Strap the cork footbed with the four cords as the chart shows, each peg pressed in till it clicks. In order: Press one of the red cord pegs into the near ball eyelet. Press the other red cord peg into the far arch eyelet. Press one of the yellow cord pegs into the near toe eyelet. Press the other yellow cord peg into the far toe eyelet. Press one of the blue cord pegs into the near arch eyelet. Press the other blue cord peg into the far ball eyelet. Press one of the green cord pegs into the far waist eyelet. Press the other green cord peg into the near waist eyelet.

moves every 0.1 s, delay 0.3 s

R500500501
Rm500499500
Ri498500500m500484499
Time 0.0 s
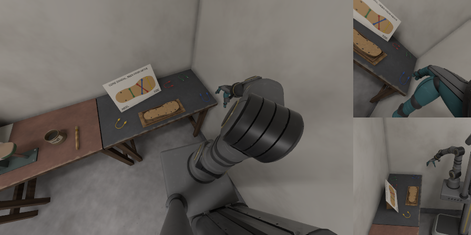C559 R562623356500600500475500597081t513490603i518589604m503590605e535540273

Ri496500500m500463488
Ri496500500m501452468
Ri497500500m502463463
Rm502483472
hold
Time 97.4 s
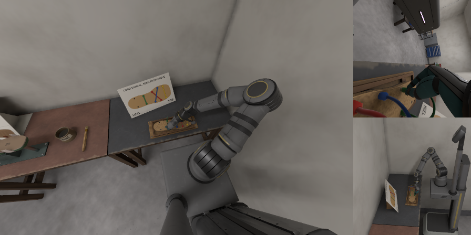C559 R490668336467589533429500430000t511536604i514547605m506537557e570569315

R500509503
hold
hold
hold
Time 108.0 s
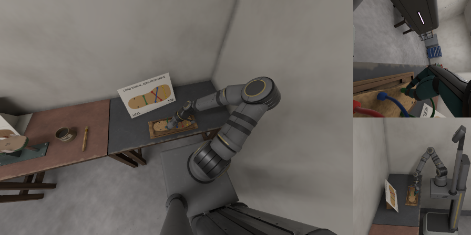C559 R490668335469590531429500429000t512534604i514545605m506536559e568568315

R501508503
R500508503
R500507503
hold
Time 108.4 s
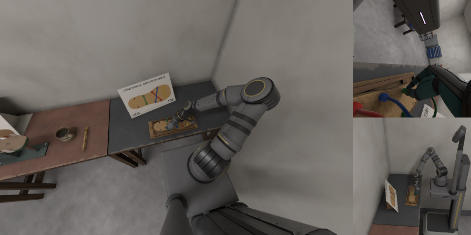C559 R490669335469590531430500429000t510535604i514546605m506536558e569569316

hold
hold
R499502502500500500500t506503499i501493498
R500499501t505497500i499499499m499500502
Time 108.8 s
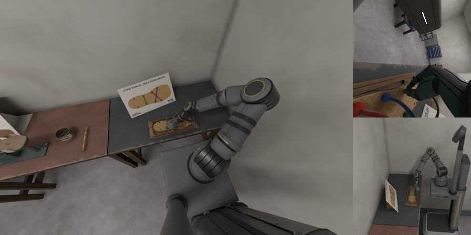C559 R490670335469590531430500429000t507536603i514546605m506536558e569570316

R500497500t505490501i498506500m499500504
R499496501t504488501i498509500m500500504
R498496501t502488501i498510500m500500502
R496497502t500494501i499506500m500500501
R496498503t500498500i500502500
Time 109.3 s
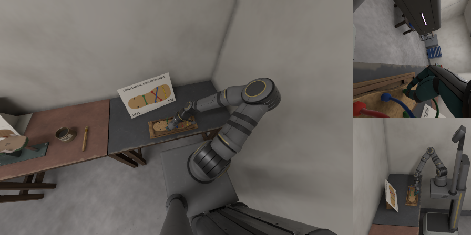C559 R491669335469590531430500429000t512531604i514548605m505536561e569569315

R495499503
hold
hold
hold
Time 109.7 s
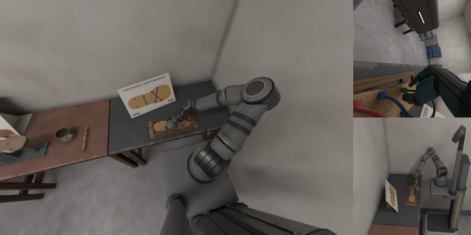C559 R489668336469590531430500429010t512523605i513555605m505536562e568569315

hold
hold
Rm500501500
hold
Rm500501501
hold
Rm500500501
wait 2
Rt500502500i500498500
Rt500504500i500495500
R500500501m500500499
Rt500504500i500495500
Rt500504500i501495500
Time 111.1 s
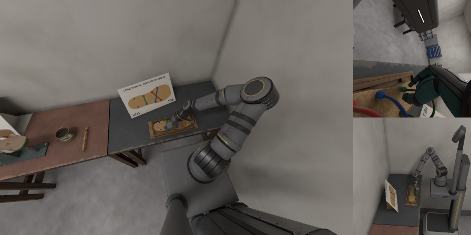C559 R489668336469590531430500429010t513524604i513555605m505537563e568569316

Ri501495500
Rt500504500i501495500
Rt500504500i500496500
Rt500504500i500500499
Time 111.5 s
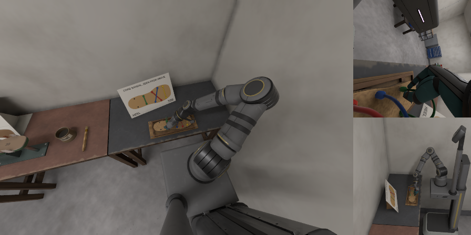C559 R489668336469590531430500429002t513529604i513549606m505537562e568569316

Rt500505500i500500499
Rt500504499i501493498
Rt501506497i502489497m500500498
Rm500500497
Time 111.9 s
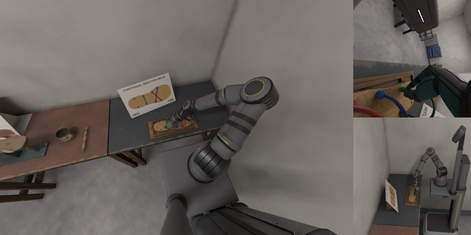C559 R489668336469590531430500429000t513531605i513547606m505537562e568569316

Rt501507497i502490497
Rm500500497
hold
hold
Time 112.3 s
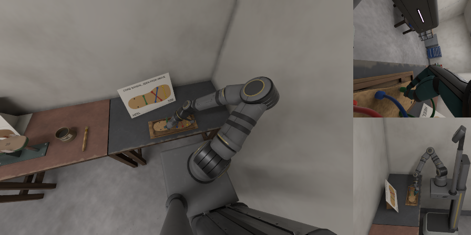C559 R489668336469590531430500429000t513531605i514545606m505537560e568569316

hold
hold
R501501500
R501502499
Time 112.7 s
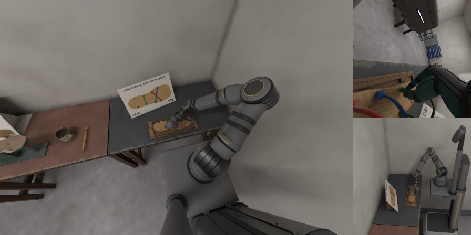C559 R489668336469590531430500429000t513530605i515544606m505537558e568569316

R501503499
R501504500
R501506501
R501507502
R501507502
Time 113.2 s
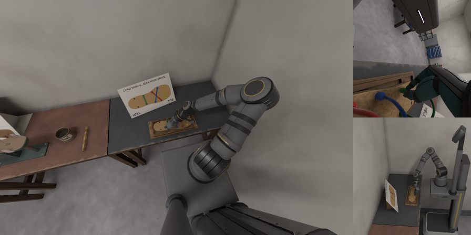C559 R489668336469590531430500429000t513530605i515544606m505537557e568569316

R501508502
R501508502
R501506502
R500506502
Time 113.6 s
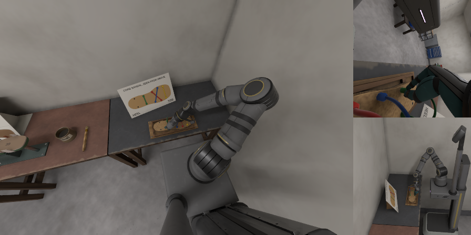C559 R489669336468590531430500429000t512531604i514544606m505537557e568570316

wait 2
R500502501e497498500
R500499501t502503499i500497499m500500501
R500498501501500500500t501492500i499510500m500499503
R500496500t501484500i498521500m500500504
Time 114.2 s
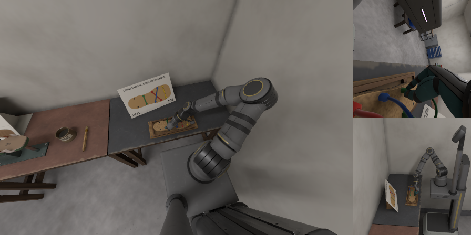C559 R489670336468590531430500429000t512531604i514545606m505537557e568570317

R503488498t501483500i499521499m500500504
R506477495t500488500i499514499m500500502
R508463493m500500501
R508452492i500501500
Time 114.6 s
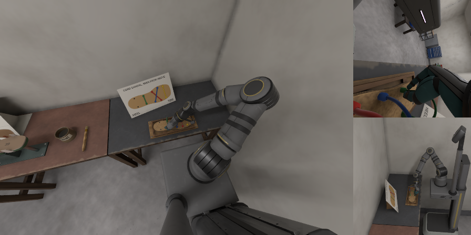C559 R489669335468589532430500429007t513525604i513552606m505536560e568569316

R506448494
R503452496499500500500
R501468498
hold
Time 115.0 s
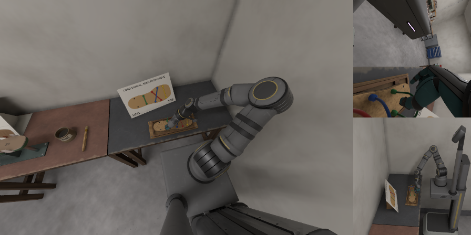C559 R491657333469589532430501429025t513513604i513566605m505537562e569560306

hold
R500499501
hold
R502498502e498497498
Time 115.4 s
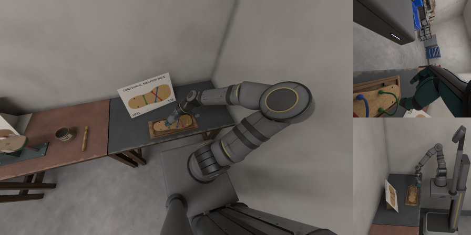C559 R492645332469590532430501429026t513513604i513565605m505537562e568554295

R508488508
R516475514
R522465519
R525462521
